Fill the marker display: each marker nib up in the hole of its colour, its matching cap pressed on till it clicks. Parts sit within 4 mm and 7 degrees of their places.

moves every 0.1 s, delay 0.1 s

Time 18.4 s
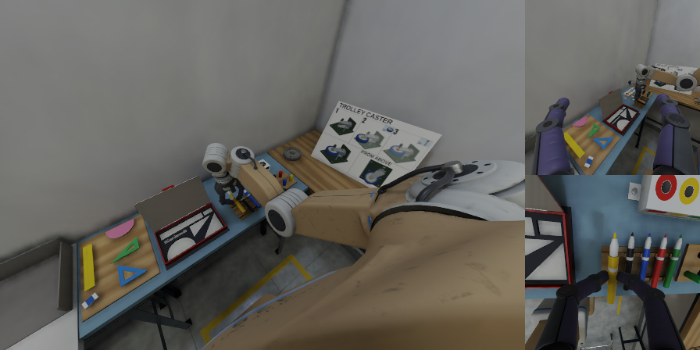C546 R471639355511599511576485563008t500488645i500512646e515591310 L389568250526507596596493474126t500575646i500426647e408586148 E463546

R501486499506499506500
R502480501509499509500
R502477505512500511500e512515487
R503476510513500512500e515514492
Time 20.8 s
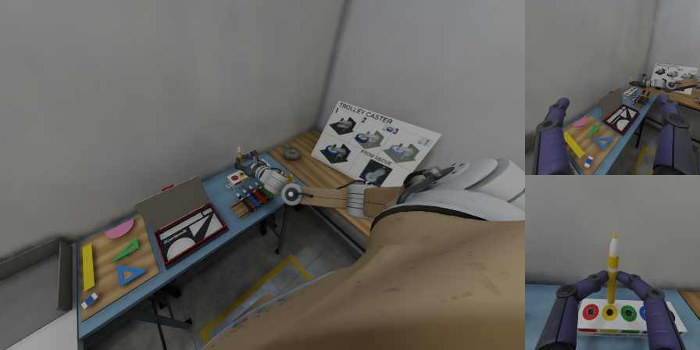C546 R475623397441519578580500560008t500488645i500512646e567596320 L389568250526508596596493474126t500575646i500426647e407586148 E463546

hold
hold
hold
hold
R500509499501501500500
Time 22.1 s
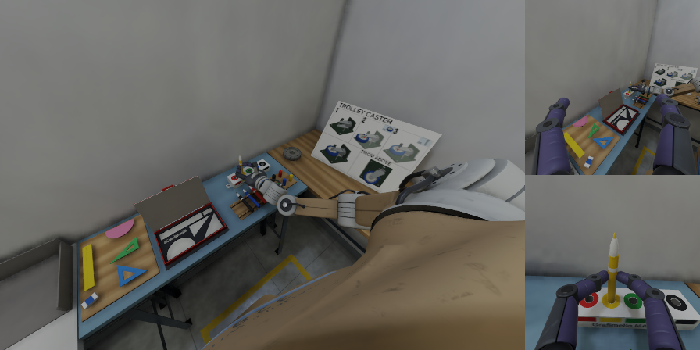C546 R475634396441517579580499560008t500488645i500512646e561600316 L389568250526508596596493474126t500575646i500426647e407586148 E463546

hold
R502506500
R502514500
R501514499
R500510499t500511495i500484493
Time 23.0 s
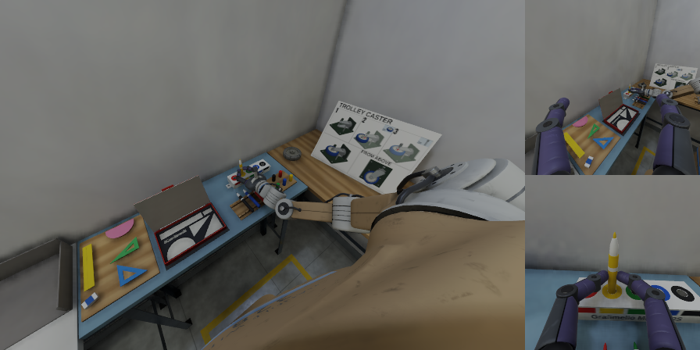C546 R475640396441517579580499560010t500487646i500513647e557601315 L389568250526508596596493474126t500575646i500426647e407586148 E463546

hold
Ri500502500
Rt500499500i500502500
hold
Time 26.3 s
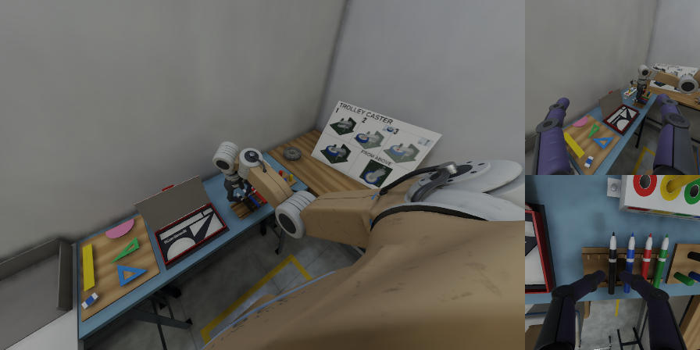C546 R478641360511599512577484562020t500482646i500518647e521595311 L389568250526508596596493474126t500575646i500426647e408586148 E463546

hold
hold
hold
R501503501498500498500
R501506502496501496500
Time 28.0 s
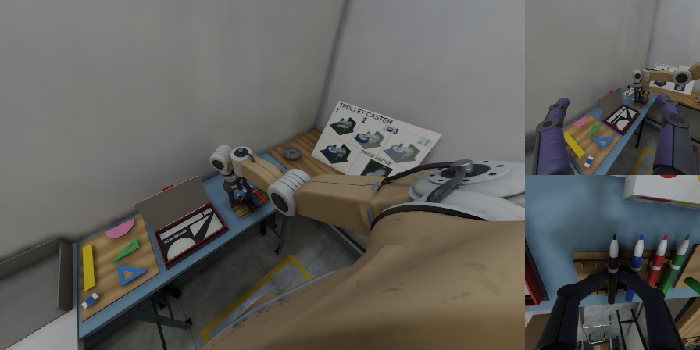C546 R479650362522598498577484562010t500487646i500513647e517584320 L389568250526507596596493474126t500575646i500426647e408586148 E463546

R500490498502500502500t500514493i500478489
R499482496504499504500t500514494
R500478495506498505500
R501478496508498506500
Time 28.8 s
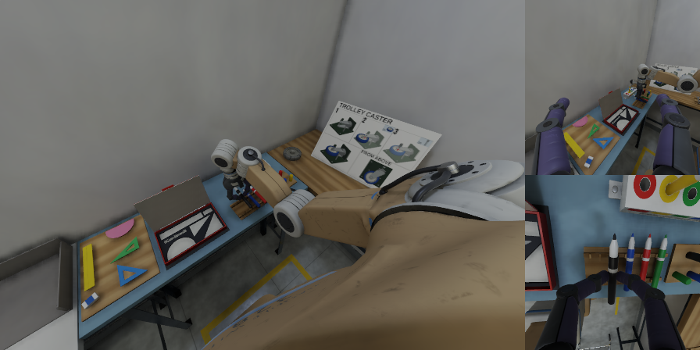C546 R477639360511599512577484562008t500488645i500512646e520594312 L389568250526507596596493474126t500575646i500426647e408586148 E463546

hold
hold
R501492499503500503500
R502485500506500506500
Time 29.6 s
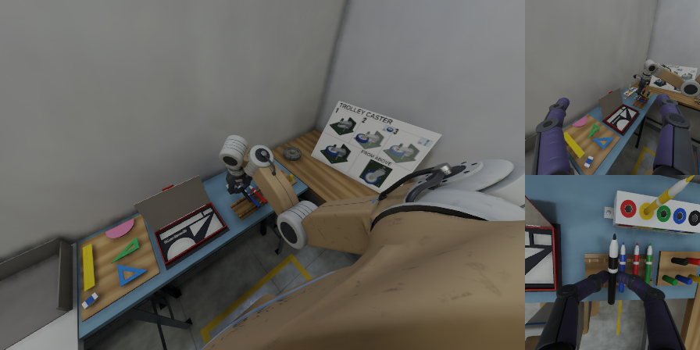C546 R478630363496596527578486561008t500488645i500512646e522598306 L389568250526507596596493474126t500575646i500426647e408586148 E463546

R513479525513499513500e517508498
R514481529514499513500e519507501
R516484532514499513500
R517486534514499513500
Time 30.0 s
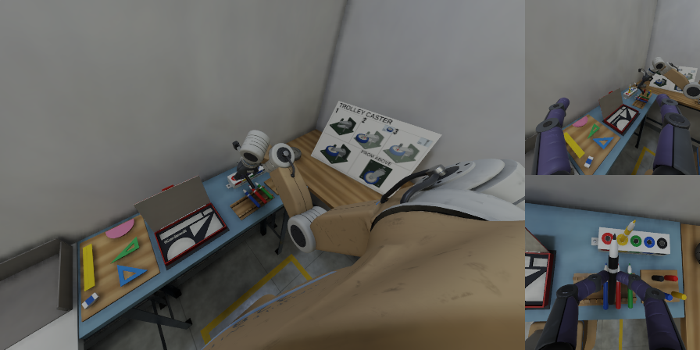C546 R482622374479587544579489560008t500488645i500512646e529602305 L389568250526507596596493474126t500575646i500426647e408586148 E463546

R518488536514499513500
R518491537514499513500
R518494537514499514500
R518496536514499514500
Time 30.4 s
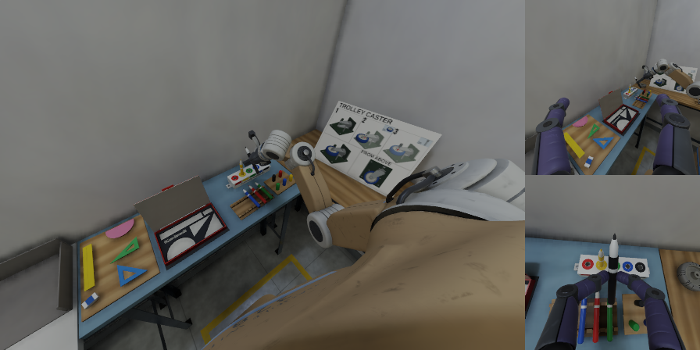C546 R489617390463571560580492559008t500488645i500512646e542604308 L389568250526507596596493474126t500575646i500426647e408586148 E463546

R518498535514499514500
R517501534514499514500
R515505530514499513500
R514507526515499513500
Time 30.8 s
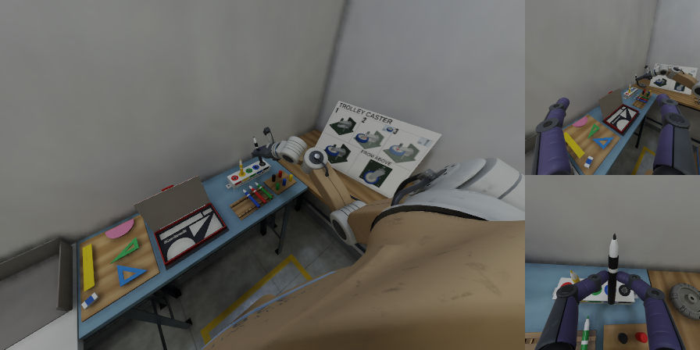C546 R494617405450550571580497559008t500488645i500512646e558604310 L389568250526508596596493474126t500575646i500426647e407586148 E463546

R512509521514500513500
R510511515513500512500
R507512509511500510500
R504510504509500508500
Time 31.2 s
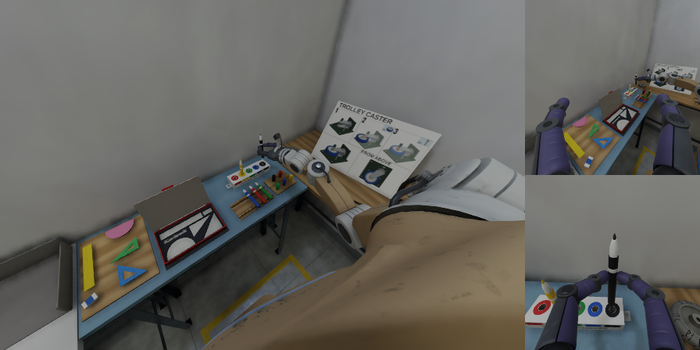C546 R498620414443527577580499560008t500488645i500512646e561604308 L389568250526508596596493474126t500575646i500426647e407586148 E463546

R502507501506500505500
R502504500504500504500
R501502499
hold
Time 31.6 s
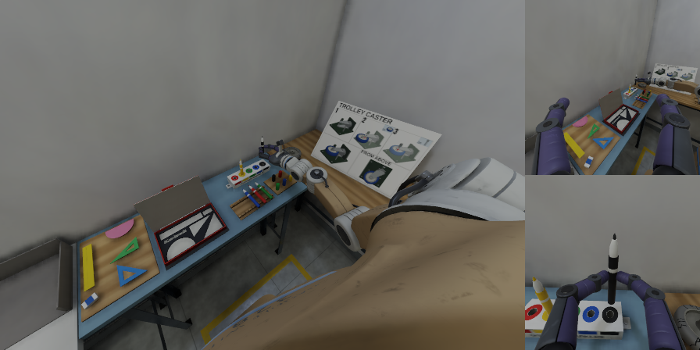C546 R499623415441516579580500560008t500488645i500512646e560605307 L389568250526508596596493474126t500575646i500426647e407586148 E463546

hold
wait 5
R500498500
hold
hold
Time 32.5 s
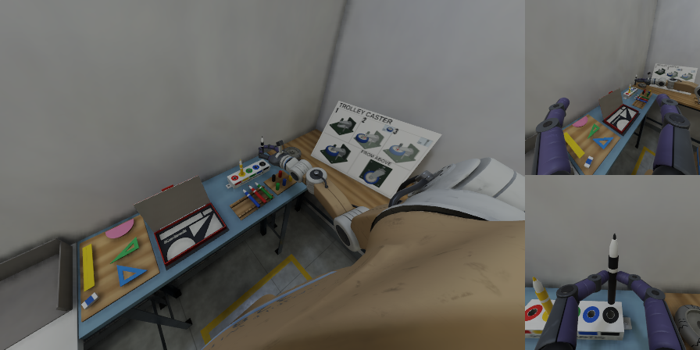C546 R499623415441516579580500560008t500488645i500512646e560605307 L389568250526508596596493474126t500575646i500426647e407586148 E463546

R501499499
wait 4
R502509499
R502519499
R502520499
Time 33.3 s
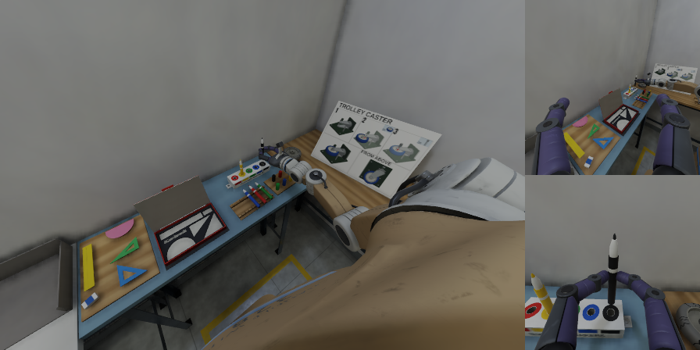C546 R499626415441516579580500560008t500488645i500512646e560605307 L389568250526508596596493474126t500575646i500426647e407586148 E463546

R501516499
R501512499
R501509499
hold
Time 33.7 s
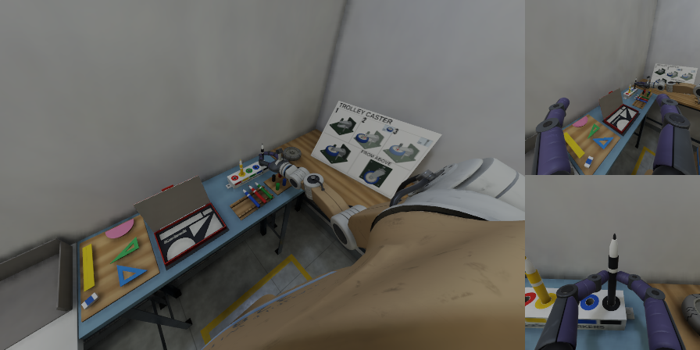C546 R499633414441516579580500560008t500488645i500512646e558605308 L389568250526508596596493474126t500575646i500426647e407586148 E463546

hold
hold
R501507499
R501515499
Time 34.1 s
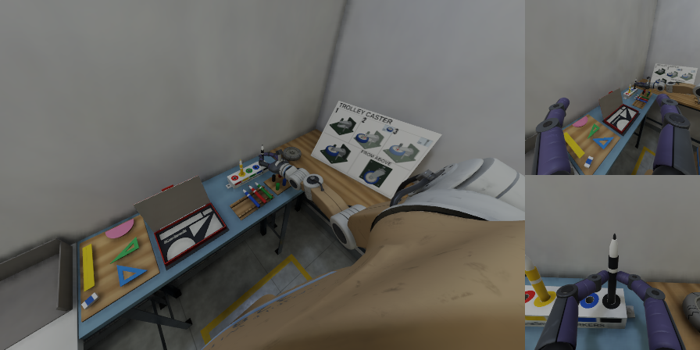C546 R499634414441516579580500560008t500488645i500512646e558605308 L389568250526508596596493474126t500575646i500426647e407586148 E463546

R501515500
R501510500t500511495i500484493
Rt500504498i500494498
R501500499t500499500i500501500
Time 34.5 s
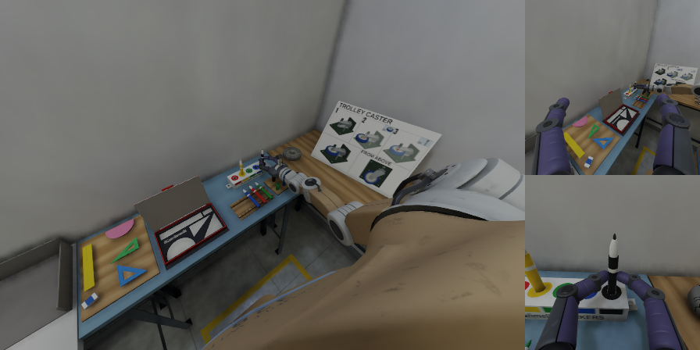C546 R499640414441516579580500560009t500487645i500513646e556604310 L389568250526508596596493474126t500575646i500426647e407586148 E463546

Rt500497500i500503500
Rt500497500i500503500
hold
Rt500498500i500502500
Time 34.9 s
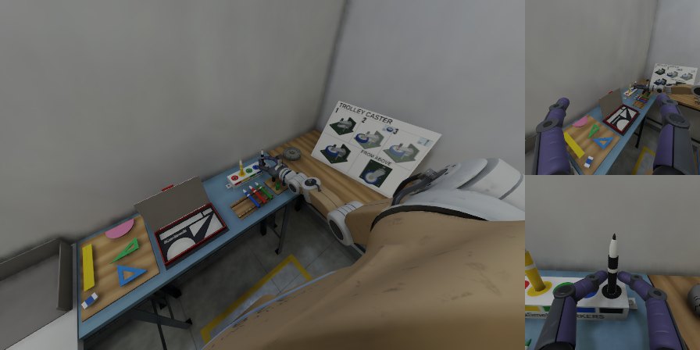C546 R499640414441516579580500560015t500484646i500516646e556604310 L389568250526508596596493474126t500575646i500426647e407586148 E463546

hold
Rt500498500
Ri500501500
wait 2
R503496495497500497500
R505493490494500494500
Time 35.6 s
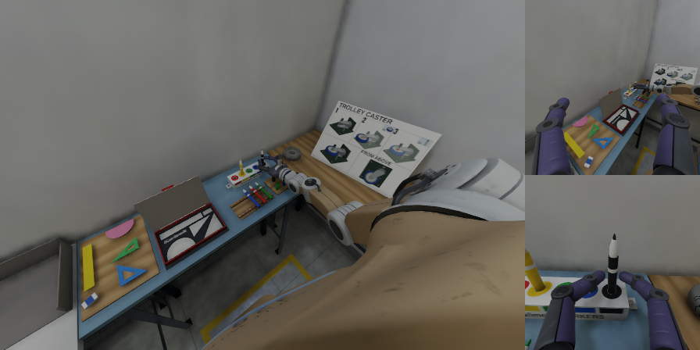C546 R499640414441518579580500560020t500481646i500518646e557604309 L389568250526508596596493474126t500575646i500426647e407586148 E463546

R506490483490501491500e517506483
R506487479488501489500e517505483
R503487475487501488500e513504487
R498488472487501488500
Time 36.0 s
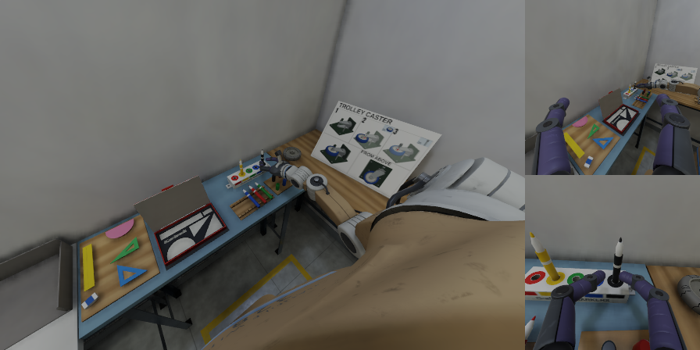C546 R501636407446536576581498559020t500481646i500518646e562606303 L389568250526507596596493474126t500575646i500426647e407586148 E463546

R495488471486501488500
R492489469486501487500
R489491469486501487500
R487492469486500487500
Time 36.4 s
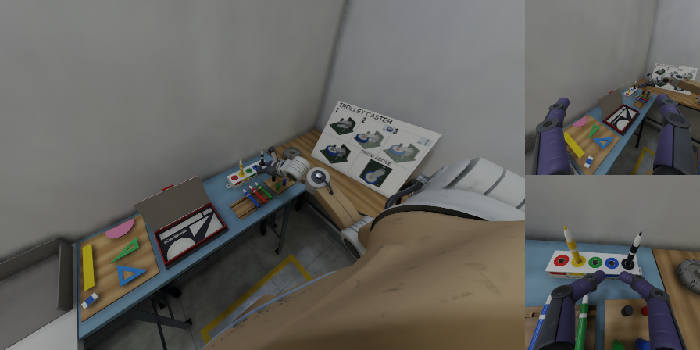C546 R498632392457562566581494558020t500481646i500518646e562607300 L389568250526507596596493474126t500575646i500426647e407586148 E463546

R486494470486500487500
R486495471486501486500
R484497471485501486500
R483499473485501487500
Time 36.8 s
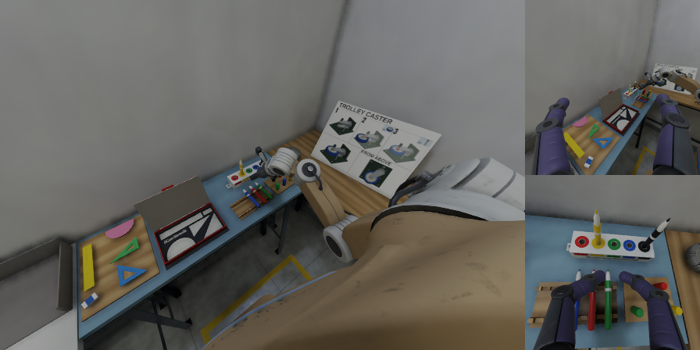C546 R494631381470578554580490559020t500481646i500518646e552608302 L389568250526508596596493474126t500575646i500426647e407586148 E463546

R483502475485501487500
R484504477485500486500
R487506481485500487500
R489508484486501487500
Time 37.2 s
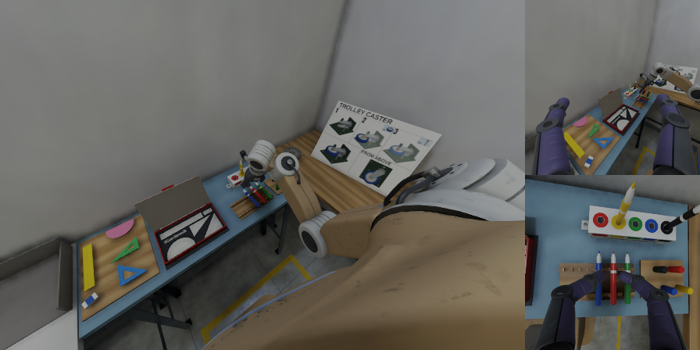C546 R488633371487592536579487560020t500481646i500518646e536605303 L389568250526507596596493474126t500575646i500426647e408586148 E463546

R491511488487501488500
R494512491488501488500
R497511495490501490500
R500510498492501493500
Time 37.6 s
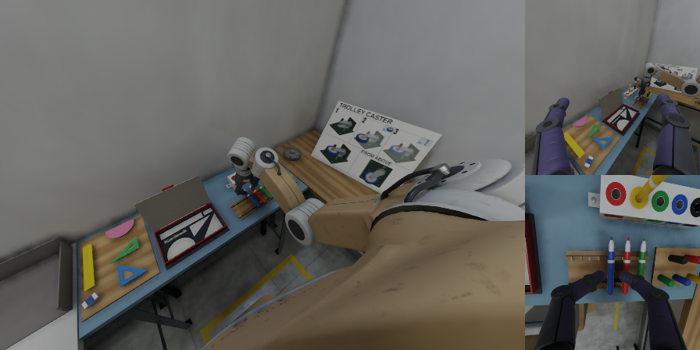C546 R484638366504598519577484561020t500481646i500518646e528599309 L389568250526508596596493474126t500575646i500426647e408586148 E463546

R501507500494500496500
R501504500496500497500
R501501500
hold
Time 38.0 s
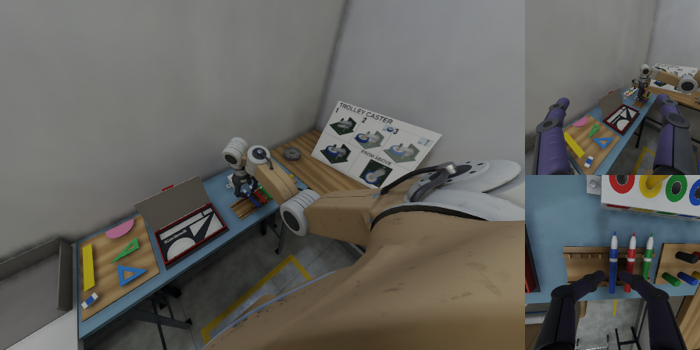C546 R484641365512599511577484562020t500481646i500518646e524595313 L389568250526507596596493474126t500575646i500426647e408586148 E463546

hold
hold
hold
R501503501498500499500
R501507502495500497500
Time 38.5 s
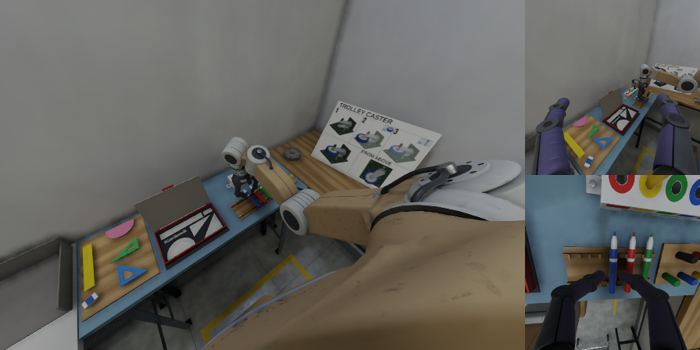C546 R484641365512599511577484562020t500481646i500518646e524595313 L389568250526507596596493474126t500575646i500426647e408586148 E463546

R502509503494501495500
R502509502494501495500
R502510502494501496500
R502510501495501496500
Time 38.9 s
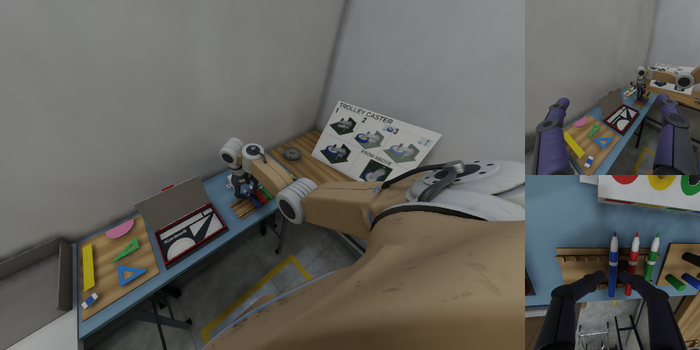C546 R485647366519598501576485563020t500481646i500518646e521588319 L389568250526508596596493474126t500575646i500426647e408586148 E463546

R503509501
R503507501t500504500i500495500
R503504500
R502501500t500504500i500495500
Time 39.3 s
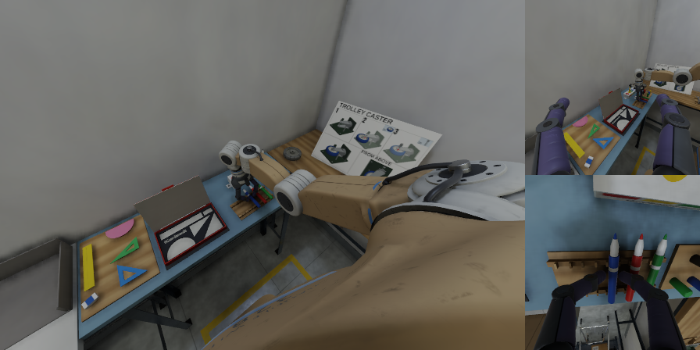C546 R485650367522598498576484563014t500484646i500515647e521586321 L389568250526507596596493474126t500575646i500426647e408586148 E463546

Rt500504500i500495500
Rt500499500i500498499
Rt500505498i500490496
R501498499t500511495i500483492
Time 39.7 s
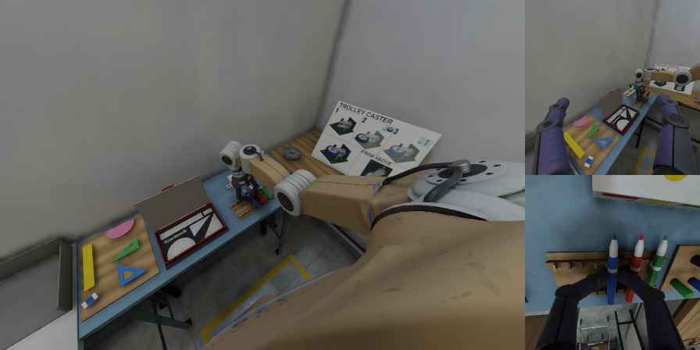C546 R485650367521598498576484563012t500485646i500513647e521586322 L389568250526507596596493474126t500575646i500426647e408586148 E463546

R500490498501500502500t500515494i500479490
R499482497504499504500t500514494
R500478496506499505500t500514494
R501478495508498506500
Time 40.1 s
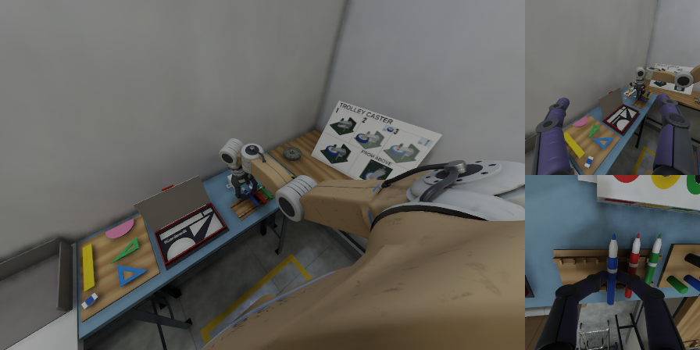C546 R485646366518598502576485563008t500487645i500511646e522589319 L389568250526507596596493474126t500575646i500426647e408586147 E463546

R501482496507498505500
R501488497505499504500
R501494499
hold
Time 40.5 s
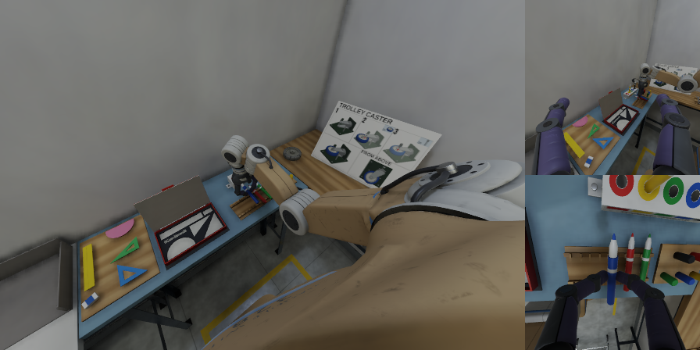C546 R484639365510599512577485563008t500487645i500511646e524595313 L389568250526507596596493474126t500575646i500426647e408586148 E463546

hold
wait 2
R502498499
hold
R502499500
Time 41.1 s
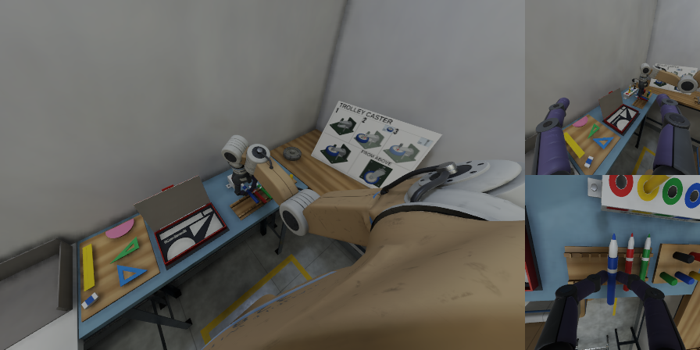C546 R484639365511599511576484563008t500487645i500511646e524595313 L389568250526507596596493474126t500575646i500426647e408586148 E463546

hold
hold
R502492499503500503500
R502485499506500506500e501506491
R501480502509499509500e502508488
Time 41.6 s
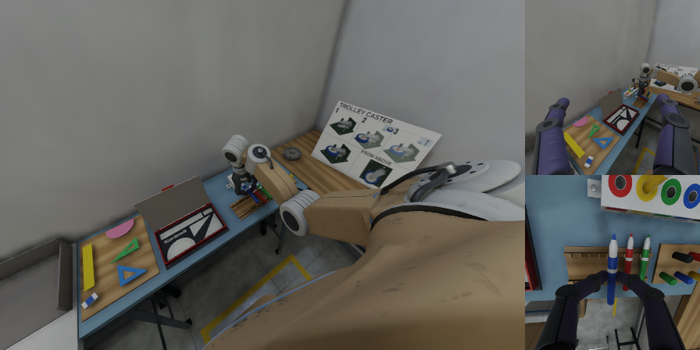C546 R484638365509599513577485562008t500487645i500511646e525596312 L389568250526508596596493474126t500575646i500426647e408586148 E463546

R501476505512499511500e505509487
R503476510513499512500
R505477515513499513500
R506479520513499513500
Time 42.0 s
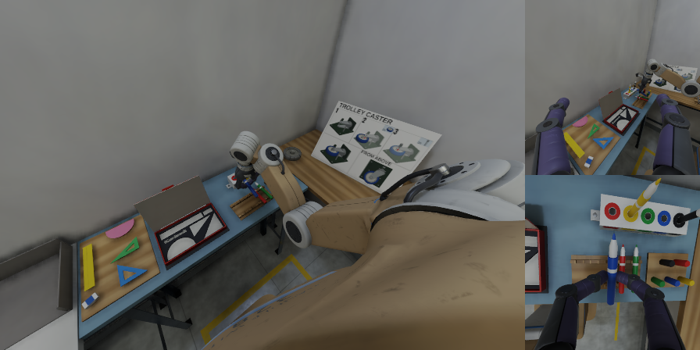C546 R484629368494596529578487561008t500487645i500511646e527600307 L389568250526507596596493474126t500575646i500426647e408586148 E463546

R507480523514499513500
R507483525514499513500
R507486527514499513500
R508489529514499513500
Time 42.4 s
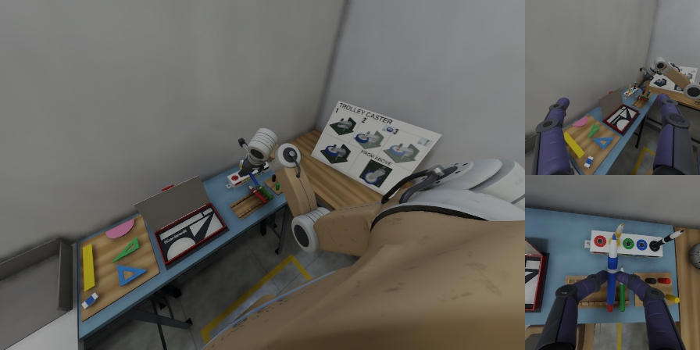C546 R485621378476585546579490560008t500487645i500511646e532603305 L389568250526507596596493474126t500575646i500426647e408586148 E463546

R508491530514499514500
R509494530514499514500
R508496529514499514500e546501508
R508499528514499514500e542500505
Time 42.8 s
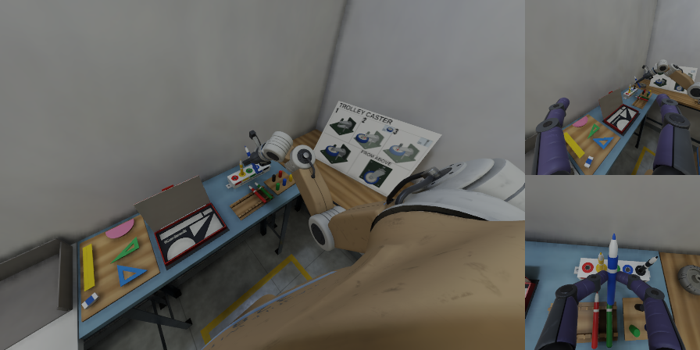C546 R488617391461569561580493559008t500487645i500511646e546605307 L389568250526507596596493474126t500575646i500426647e408586148 E463546

R508502526514499514500e531500499
R507504523515499513500
R507507520515499513500
R506510517514499513500
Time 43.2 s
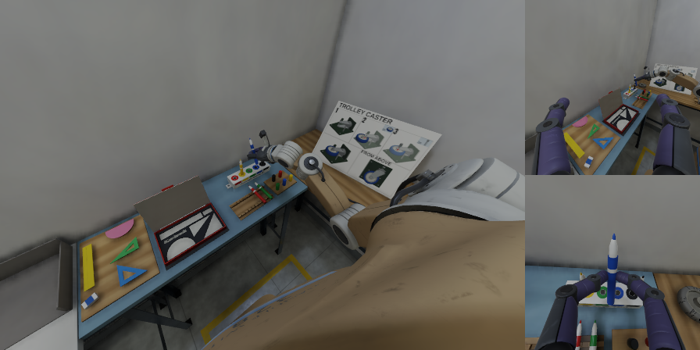C546 R489617402449547572580497560008t500487645i500511646e558605308 L389568250526508596596493474126t500575646i500426647e407586148 E463546

R506511513513500512500
R504511507511500510500
R503510503509500508500
R502507501506500506500
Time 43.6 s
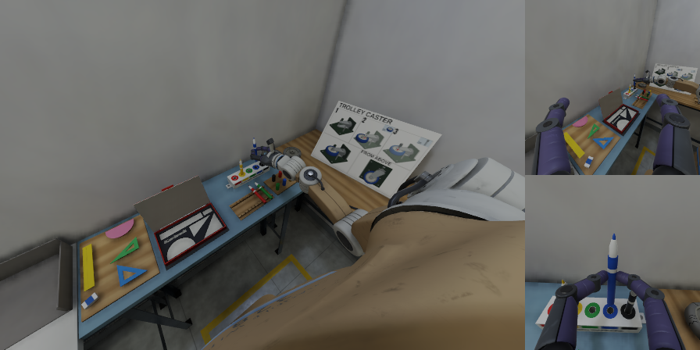C546 R491621408442524578580499560008t500487645i500511646e560606304 L389568250526508596596493474126t500575646i500426647e407586148 E463546

R501504500503500504500
R501501499
R501500499501500500500
hold
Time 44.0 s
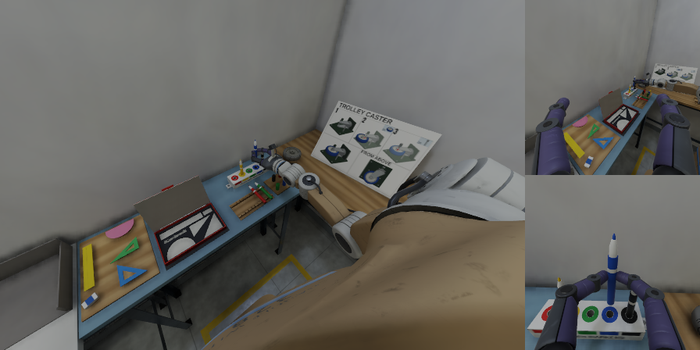C546 R491623409441516579580500560008t500487645i500511646e559607304 L389568250526508596596493474126t500575646i500426647e407586148 E463546

hold
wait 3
R500499500
hold
hold
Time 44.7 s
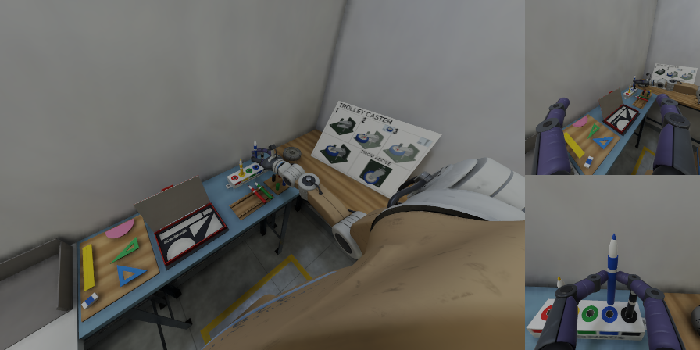C546 R491623409441516579580500560008t500487645i500511646e558607304 L389568250526508596596493474126t500575646i500426647e407586148 E463546

hold
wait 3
R501509499
R501518499
R501519499
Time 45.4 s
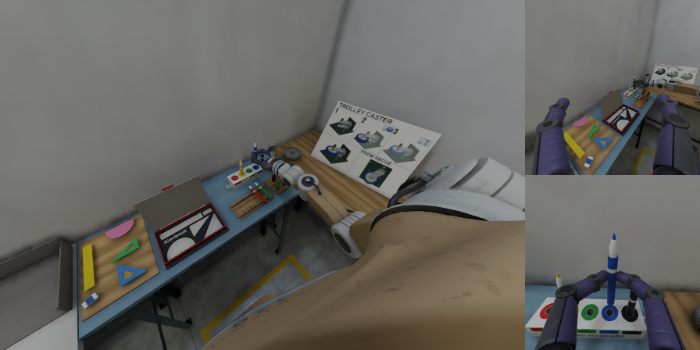C546 R491626409441516579580500560008t500487645i500511646e558607304 L389568250526508596596493474126t500575646i500426647e407586148 E463546

R501515499
R501512499
R502509499
R502504500500501500500t500515493i500481491
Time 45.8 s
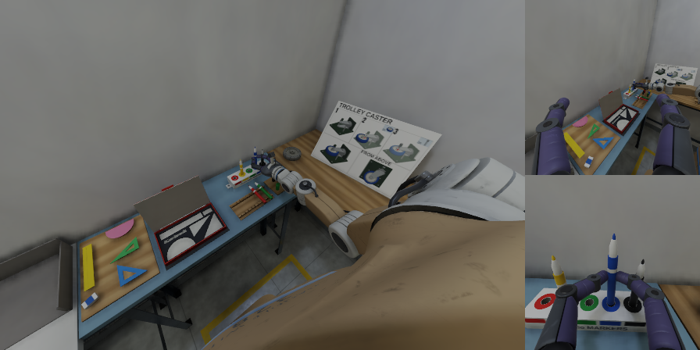C546 R491633409441516579580500560008t500487645i500511646e556607304 L389568250526508596596493474126t500575646i500426647e407586148 E463546

R501500500
hold
hold
hold
R501507499
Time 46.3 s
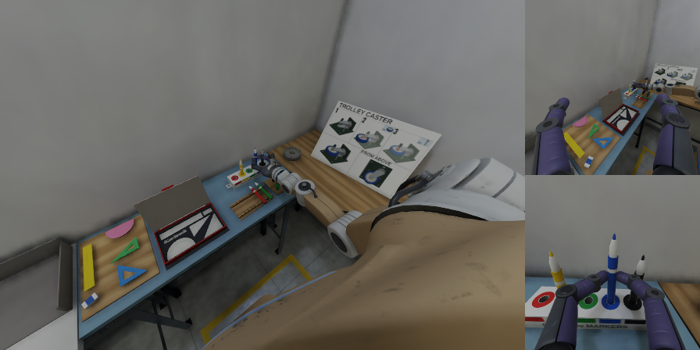C546 R491634409441516579580500560008t500487645i500512646e556607304 L389568250526508596596493474126t500575646i500426647e407586148 E463546

R501515499
R501515499
R501510500t500511495i500485494
R501505499t500504498i500495498
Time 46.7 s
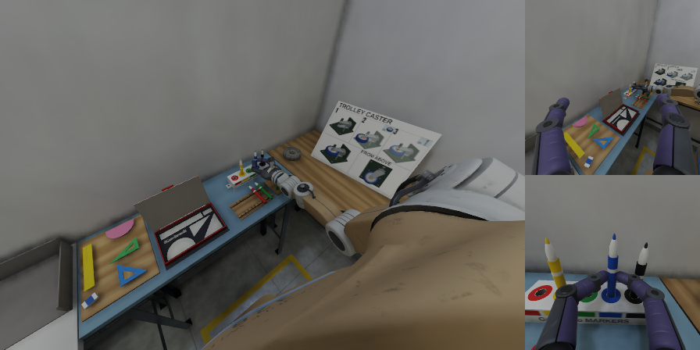C546 R491639409441516579580500560008t500487645i500512646e554606305 L389568250526508596596493474126t500575646i500426647e407586148 E463546

Rt500499500i500501500
Rt500497500i500503500
Rt500497500i500503500
hold
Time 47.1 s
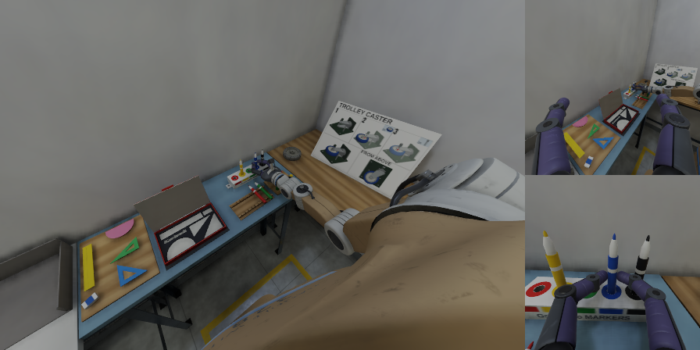C546 R491640409441516579580500560013t500485645i500514646e554606305 L389568250526508596596493474126t500575646i500426647e407586148 E463546

Ri500502500
Rt500499500i500502500
Ri500502500
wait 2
R504496496497500498500
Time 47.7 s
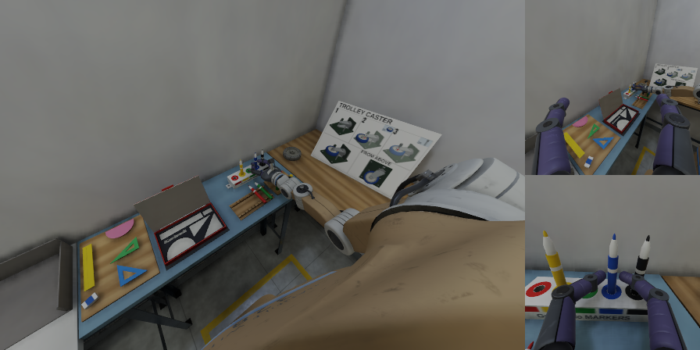C546 R491640409441516579580500560019t500482645i500517646e554606305 L389568250526508596596493474126t500575646i500426647e407586148 E463546

R506493491494500495500t500499501
R508490485490501491500
R508487481488501489500
R507486478487501488500e516501492
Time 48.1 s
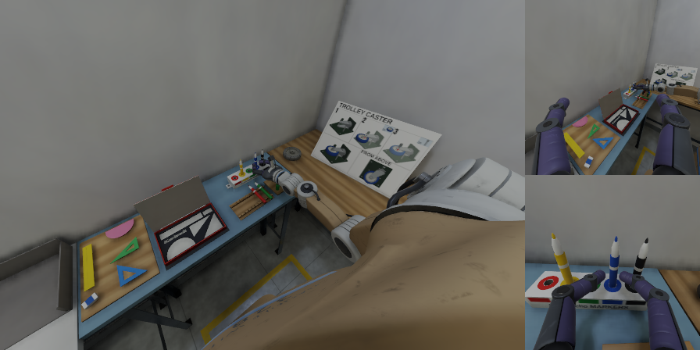C546 R493638404444530577581498559020t500481646i500518646e558608301 L389568250526507596596493474126t500575646i500426647e407586148 E463546

R505487477486501488500
R503489476486501487500
R501489476486501487500
R499490476486500487500
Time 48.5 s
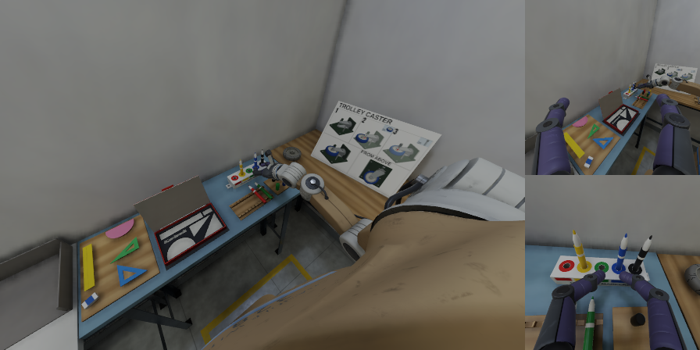C546 R495633393454556569581495558020t500481646i500518646e562608299 L389568250526507596596493474126t500575646i500426647e407586148 E463546

R497491476486501487500
R496494478486501487500
R495495479485501487500
R495497480485501487500
